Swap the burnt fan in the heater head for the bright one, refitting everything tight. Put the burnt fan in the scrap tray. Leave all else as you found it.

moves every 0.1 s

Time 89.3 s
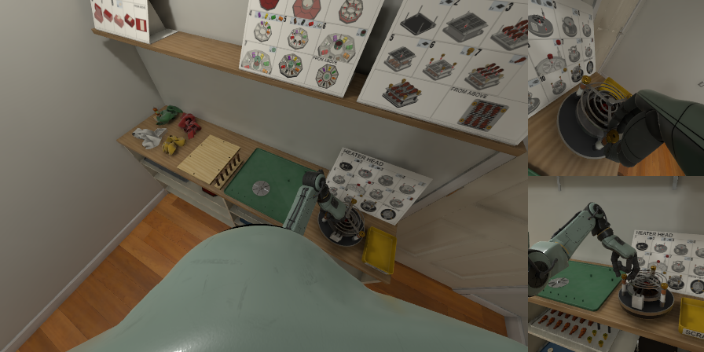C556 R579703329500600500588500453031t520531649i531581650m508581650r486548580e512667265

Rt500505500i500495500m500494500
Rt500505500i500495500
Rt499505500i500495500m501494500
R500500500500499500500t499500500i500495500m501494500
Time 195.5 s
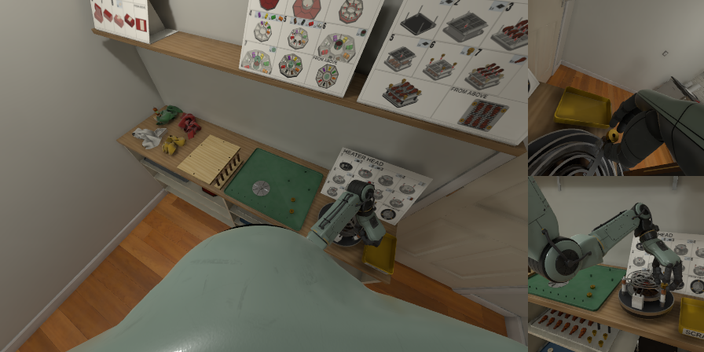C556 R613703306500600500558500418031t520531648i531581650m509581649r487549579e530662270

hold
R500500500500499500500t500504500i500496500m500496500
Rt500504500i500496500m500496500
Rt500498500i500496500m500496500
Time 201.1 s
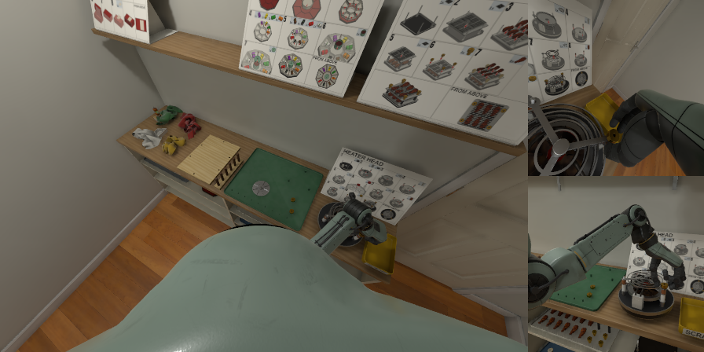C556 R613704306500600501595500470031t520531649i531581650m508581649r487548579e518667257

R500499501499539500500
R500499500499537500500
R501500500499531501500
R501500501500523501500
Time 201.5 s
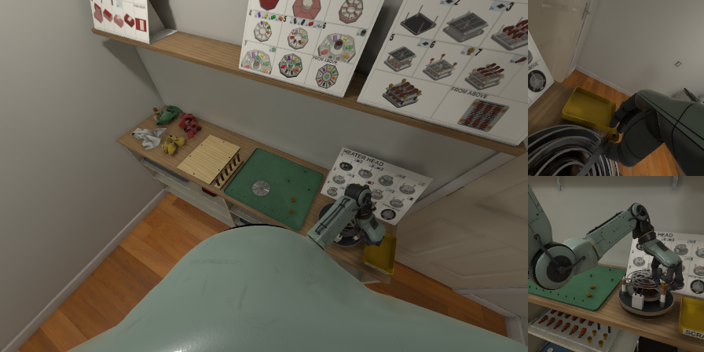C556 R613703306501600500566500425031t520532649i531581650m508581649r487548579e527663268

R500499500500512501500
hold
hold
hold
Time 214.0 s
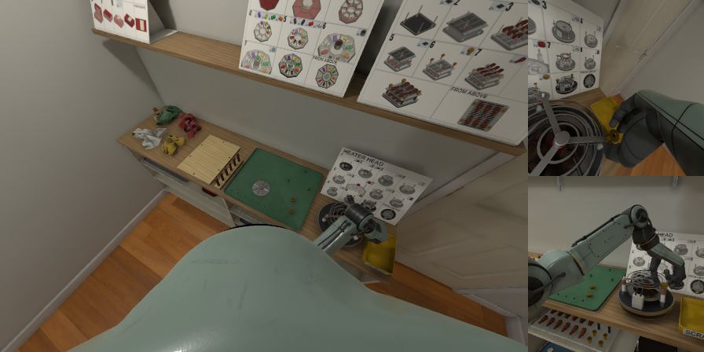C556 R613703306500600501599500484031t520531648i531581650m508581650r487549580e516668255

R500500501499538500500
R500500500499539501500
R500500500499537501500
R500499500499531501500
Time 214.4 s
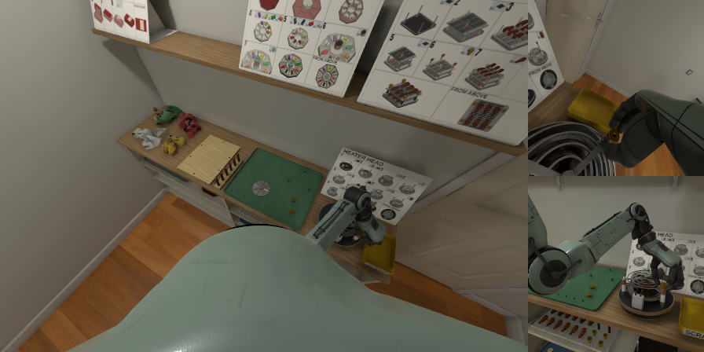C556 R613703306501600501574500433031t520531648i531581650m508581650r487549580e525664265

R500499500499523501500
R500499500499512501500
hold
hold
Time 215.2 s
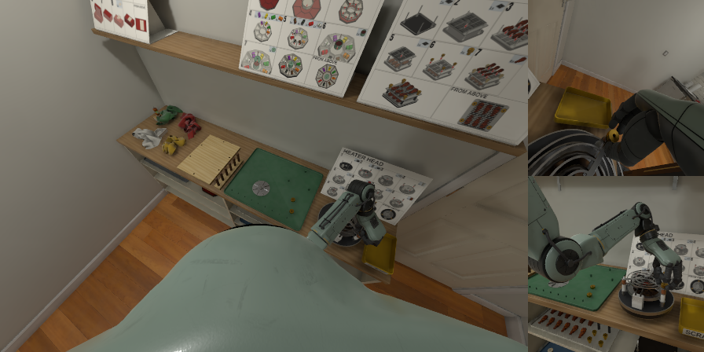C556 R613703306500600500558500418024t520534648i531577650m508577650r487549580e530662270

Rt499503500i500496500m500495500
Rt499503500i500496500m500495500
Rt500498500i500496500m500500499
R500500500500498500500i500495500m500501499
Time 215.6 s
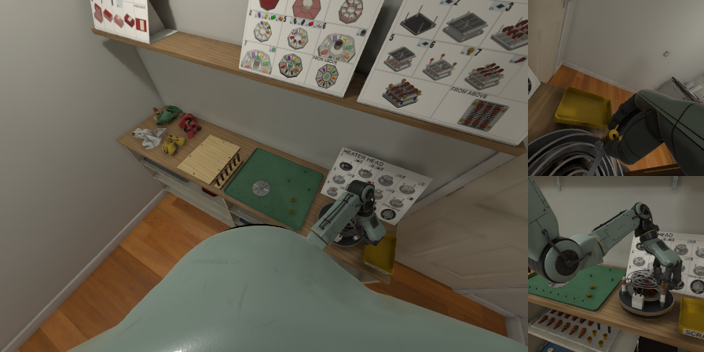C556 R613703306500600500559500419020t520535649i531573650m508574650r487549580e530662270

R499500500500489500500t500504499i499499500m500497499
R499500500500480500500t500510498i499497499m500494499r500500497
R499500500500471500500t501512497i499496498m499493498
R499500500500464500500t500512497i499494498m499493498r500500496
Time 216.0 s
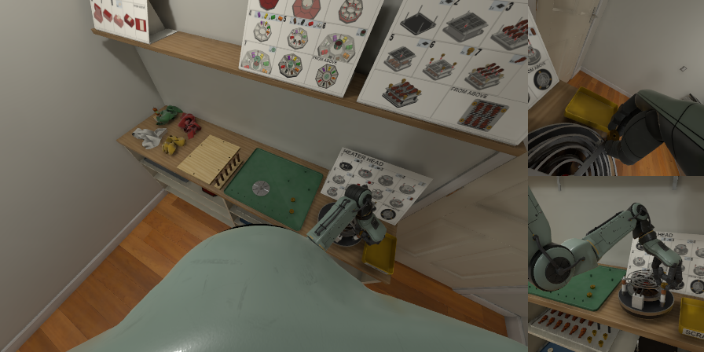C556 R613703306500600500579500438018t520536648i531573650m508573650r487549577e525665265

R499500500500461500500t500513497i499494498r500500497
R499500500501461500500i499493498m500493497r500500497
R499500500501463499500r500500497
R499500499501465499500r500500497
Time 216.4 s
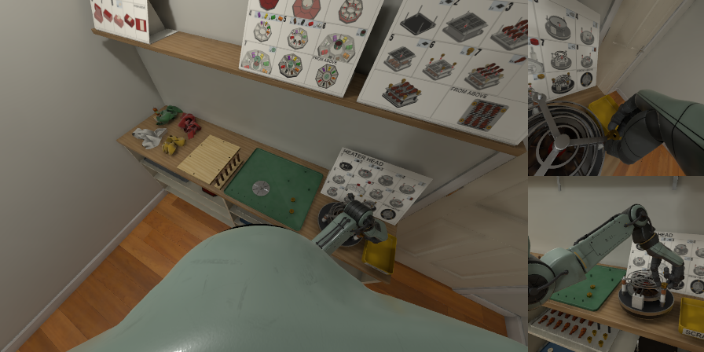C556 R613703306500600500600500491017t521537648i531572650m508573650r487549574e516668254

R499500499501467500500r500501497
R500500500500468500500
R500500500500469500500m500492497r500501497
R499500499501469500500
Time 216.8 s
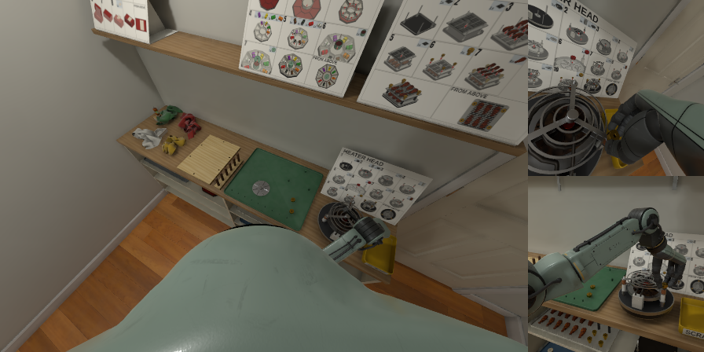C556 R613703306500600499592500540017t520537649i531572650m508573650r487550570e515668250

R500500500501469500500
R500500500501469500500t499513497m499492497r500501498
R499500500501468500500
R500500500500467500500
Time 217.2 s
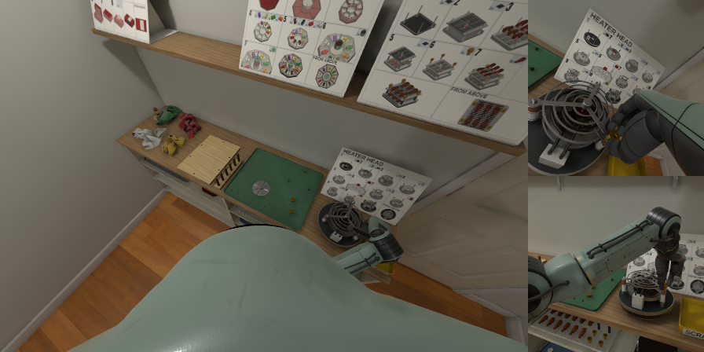C556 R613703306500600500563500578017t520537649i531572650m508573650r487551568e520668250

R500500500500465501500
R500500500500464501500
R500500500500463500500
R500500500500461500500
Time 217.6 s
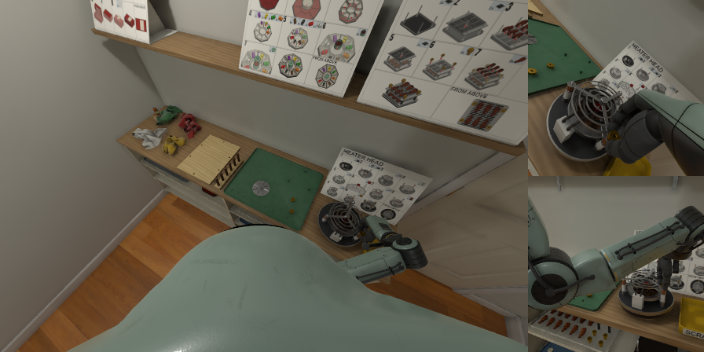C556 R613703306501600500513500599017t520536649i531571650m508573650r487551567e533664252

R500500500500461501500
R501500500499463501500t500514496i499496498r500501500
R501500500499469501500
R500500500500478501500
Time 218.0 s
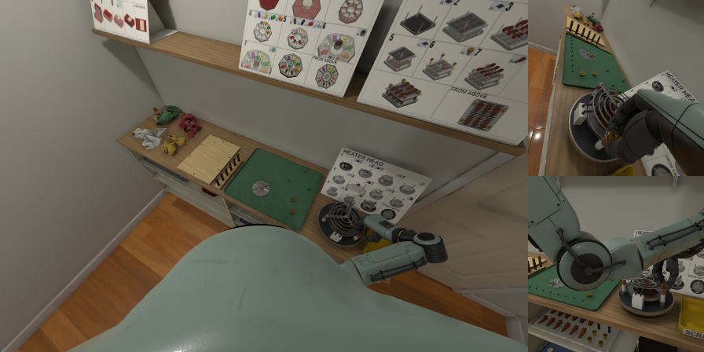C556 R613703306500600500460500592017t520537649i531572649m508573650r487552567e548657256

R500500500500489500500
R500500501499497500500
Rt499510497i499496499m500494497
Rt499509497i499497499
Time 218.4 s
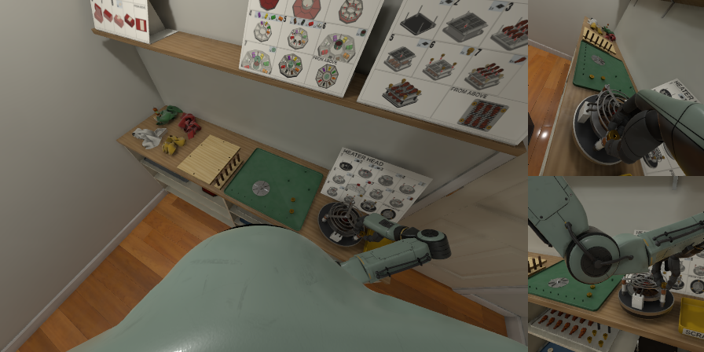C556 R613703306500600500451500587017t520537649i531572649m508573650r487552567e551656258

R500500501500500500500t499506498i500498499m500496498
R500500500t500502500i500499500m500499500
R500500500500503500500t500501500i500501500m500501500
R500500500500512500500t500500501m500501500
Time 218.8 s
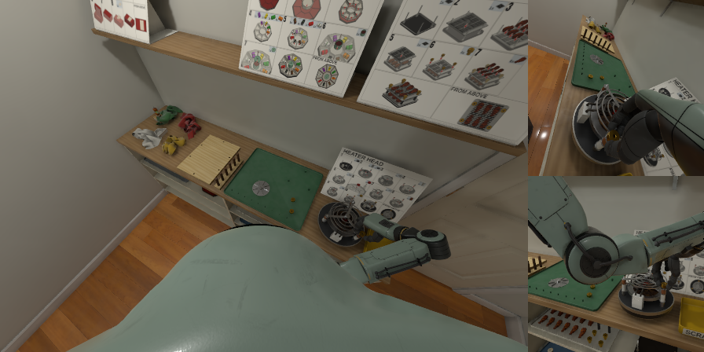C556 R613703306500600500455500589020t520535649i531573650m508574650r487552567e550656257

R500500500500522500500t500499500i500501500m500501500
R499500500500531500500i500501500m500501500
R499500500500537500500t500497499i500504500m500504500
R499500499500539500500t500496499i500506500m500507500r500498504
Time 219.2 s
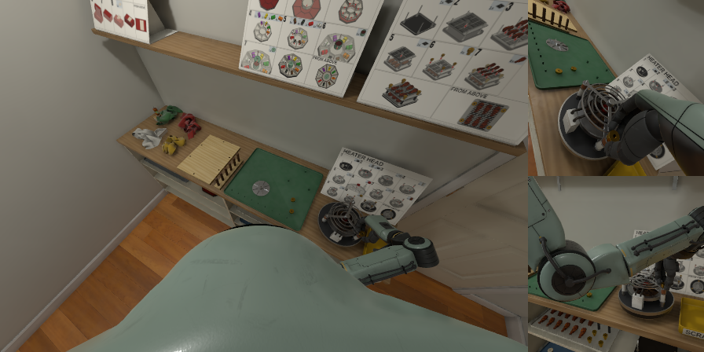C556 R613703306499600500502500600024t520533649i531576649m508577650r487552567e539662253

R500501499500538499500t500497500i500506500r500497507
R500501500500538499500t500499500m500503500r500497508
R499500501500537499500r500499507
R499500500500535499500r500499505
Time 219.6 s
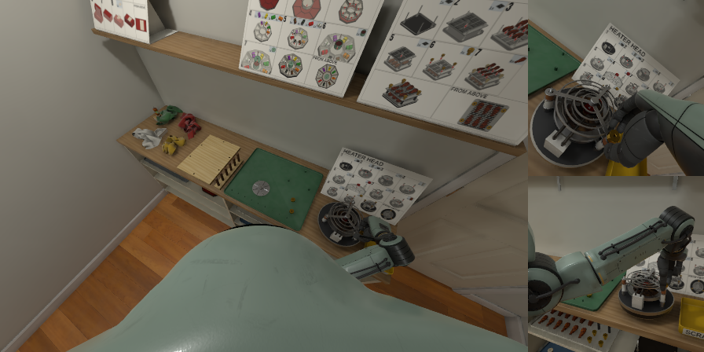C556 R613703306499600500556500583031t520531649i531580649m508581650r487549577e524667251

R500500500500533499500
R500500500500532499500r500500502
R500500500500531499500
R500500500499531499500
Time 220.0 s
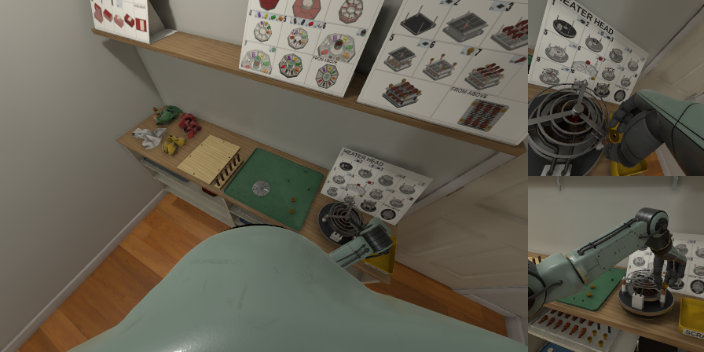C556 R613703306500600501588500547031t520531649i531580649m508581650r487548579e515668250

R499500500499531500500
R499501501500531500500
R500500501499532500500
R500500500499533500500
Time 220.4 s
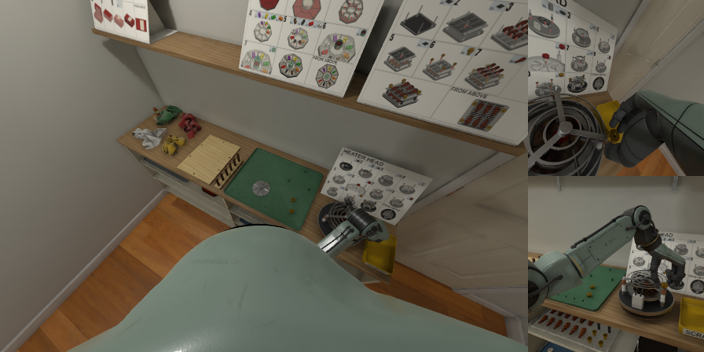C556 R613703306500600501600500501031t520531649i531580649m508581650r487549579e515668252

R500500500499535500500
R500501501499537500500
R500500501499538500500
R500500501499538501500
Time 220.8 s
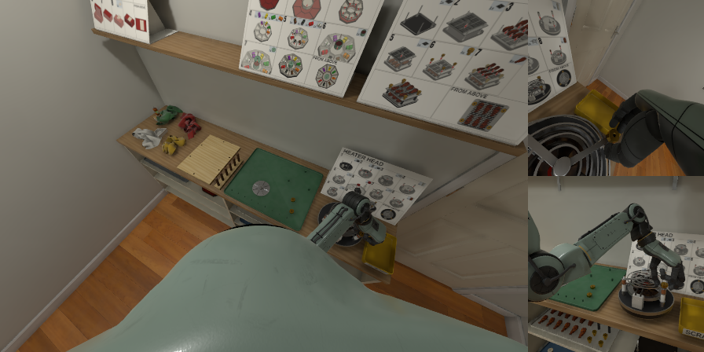C556 R613703306501600501585500447031t520531649i531581649m508581650r487549580e521666260

R500500500499536501500
R500500500499530501500
R500499500499520501500
R500499500499509501500
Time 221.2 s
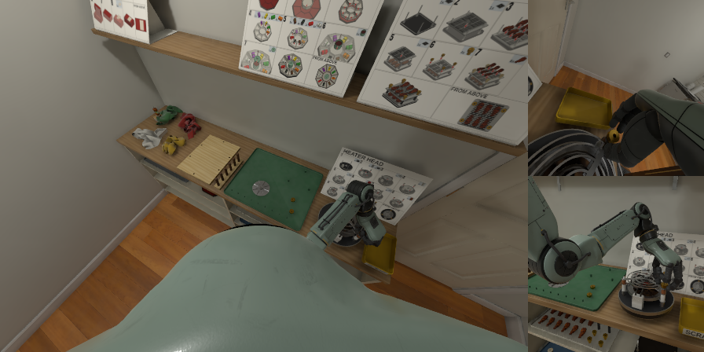C556 R613703306501600500558499419031t520531649i531581649m508581650r487549580e529662270

hold
R500500500500500500500
R500500500
hold
Rt500503500i500498500m500497500
Rt500505500i500497500m500495500
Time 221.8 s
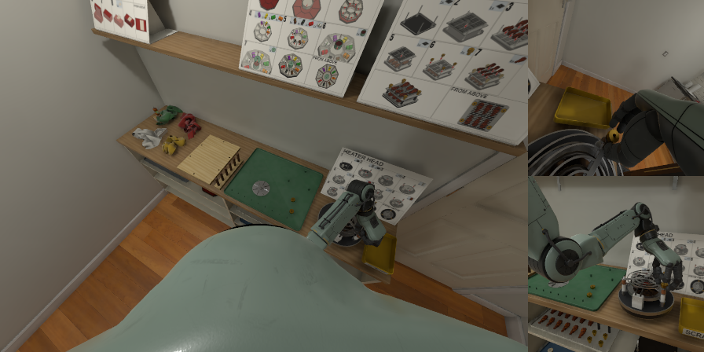C556 R613703306501600500558499419030t520532649i531580649m508581650r487549580e530662270

Ri500496500m500495500
Rt500504500i500496500m500495500
Rt500499500i500496500m500495500
R500500500500499500500i500496501m500495500
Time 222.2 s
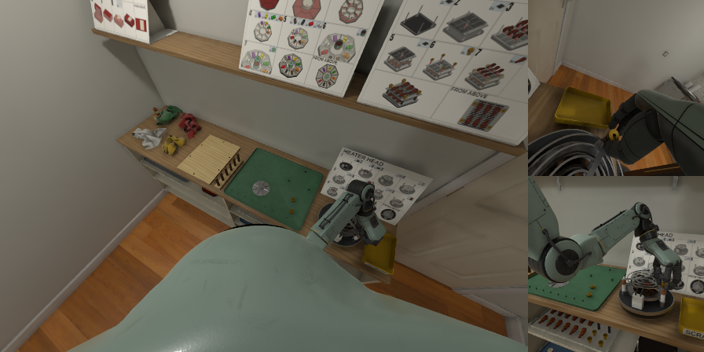C556 R613703306500600500558499419021t520535649i531575650m508574650r487549580e530662270

Ri500496501m500499500
Rt500502500i499500500m500498499
R499500501500495500500t500507498i499499498m500497498r500500499
R499500501500486500500t500509498i499498498m500496498r500500496
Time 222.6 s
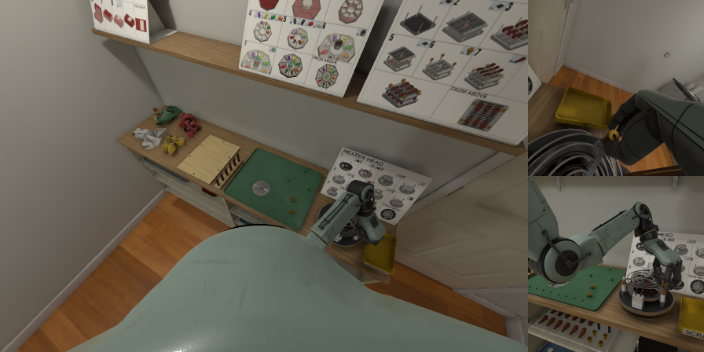C556 R613703306500600500561499421020t520535649i530574650m508573650r487549579e529662270

R500500500500476500500t500509498i500496498m500495498
R500499500500467500500i500495499r500500496
R500499500501463500500t500508498m500495498r500500497
R500500500501462500500t500510498i499494499m500494498r500500497
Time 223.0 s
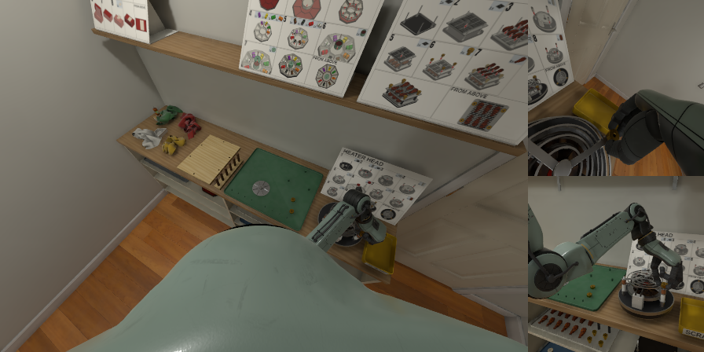C556 R613703306500600500590500456017t520537648i531574650m508572650r487549574e521666261

R500500500500463499500t500511497i499494498r500501497
R500500500500464499500m500493497r500501497
R499500500501466500500t500512497r500501497
R499500500501468500500r500501497
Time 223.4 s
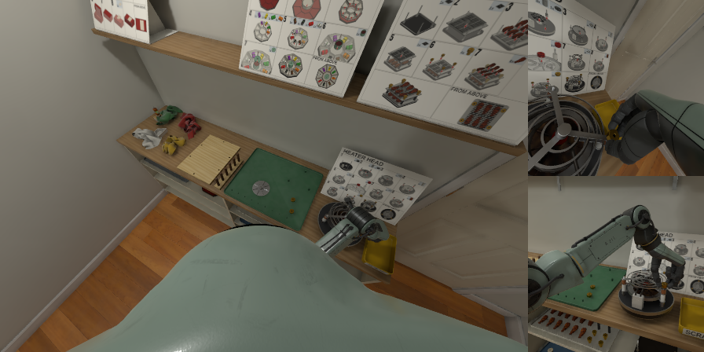C556 R613703306500600500600500510017t520537648i531574649m508572650r487550570e515668252

R499500501501469500500
R499500501500469500500
R499500500500469500500m499494497r500501499
R499500500501469500500
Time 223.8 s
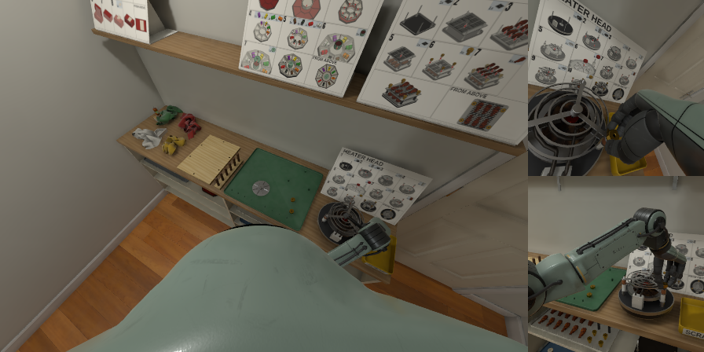C556 R613703306500600500584500554016t520537648i531574649m508572649r487551568e515668250

R500500500501469500500
R500500500500468500500
R500500500500466500500
R500500500500464501500
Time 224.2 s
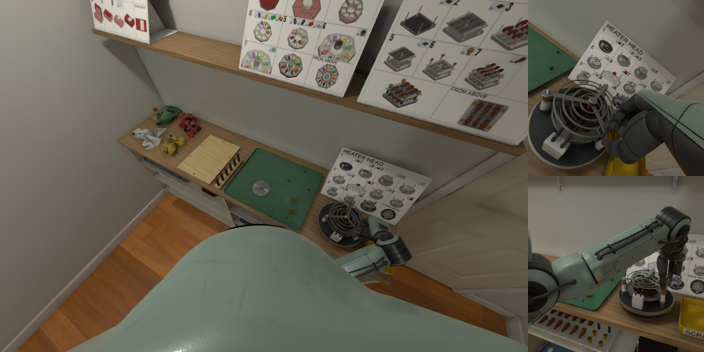C556 R613703306501600500548500588016t520537648i531573649m508572649r487551568e523667251

R500500500500463501500
R500500500500462500500
R500499500500462500500
R500499500500462501500
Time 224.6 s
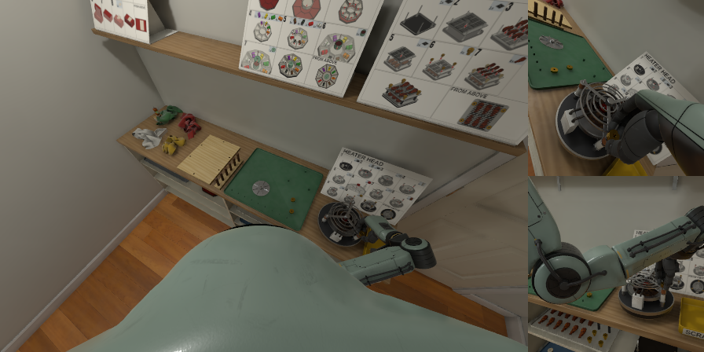C556 R613703306501600500492500600016t520537648i531573649m508571649r487551568e539662253

R500500500499466501500
R500500501499472501500
R499499500500482500500
R499498500500493500500
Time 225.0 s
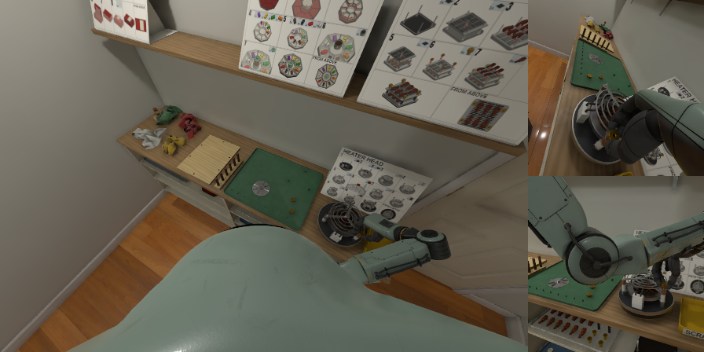C556 R613703306500600500452500588016t520537648i531573649m508571649r487551568e550656257

R499497500
R499497500t500510497i499496499m500495498
R500498500500500500500
hold
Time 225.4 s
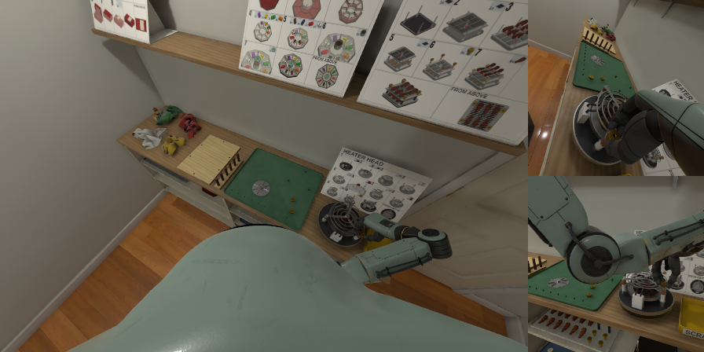C556 R613702306500600500451500587016t520537648i531574649m508571649r487551568e551656258

hold
hold
hold
R499491501
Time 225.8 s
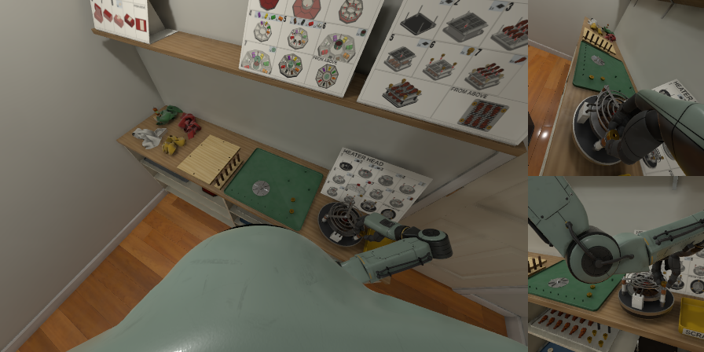C556 R613702306500600500451500587016t520537648i531574649m508572649r487551568e551656258

R496483503500501500500
R486481511500506500500
R474485520500511500500
R464491529500516500500t500511497i499495499
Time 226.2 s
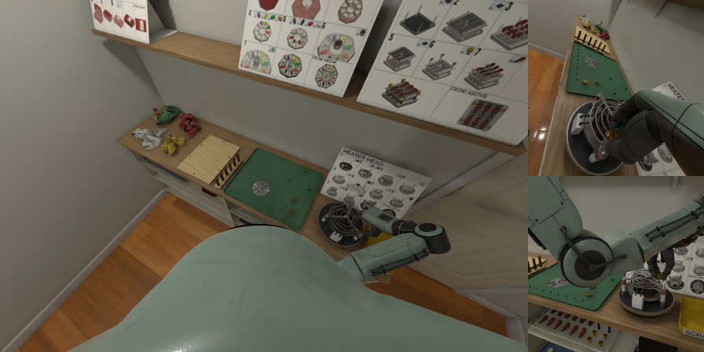C556 R607695311500600500459500591016t520537648i531574649m508572649r487551568e545658258

R457497535500519500500t500512497m500494498
R454500536500519500500
R455500536501519500500
R456501536501519500500
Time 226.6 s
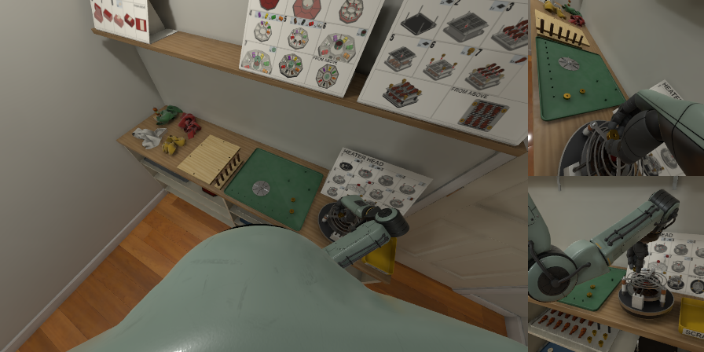C556 R588694326501600499487501599016t520538648i531574650m508572650r487551568e527665257

R456502535501519501500
R457510534501519500500
R459520533501518500500
R465532528501515500500
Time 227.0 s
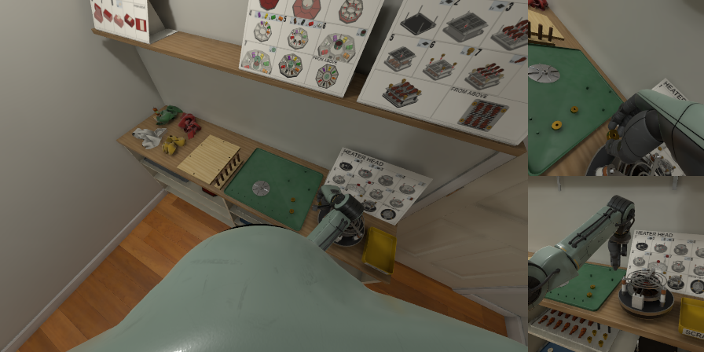C556 R569698341500600499515501599016t520538648i531574650m508572650r487551568e512668254

R472542523501512500500
R476548519501510500500
R479550516501509500500
R484547512501507499500
